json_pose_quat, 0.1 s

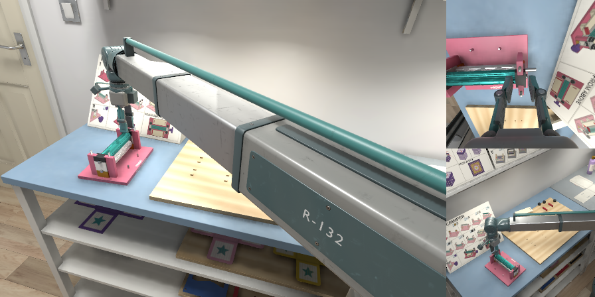R 770 -626 102, 0 1 -100, 6 -100 -1, 30. Base. Camera 279 109 529, 17 -84 -52, -97 -23 5
{"arm": {"position": [0.770, -0.626, 0.102], "rotation": [0.003, -0.999, -0.032, 0.002], "gripper": 0.030}, "base": [0.000, 0.000, 0.000]}

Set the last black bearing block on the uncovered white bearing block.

{"arm": {"gripper": 0.033}}
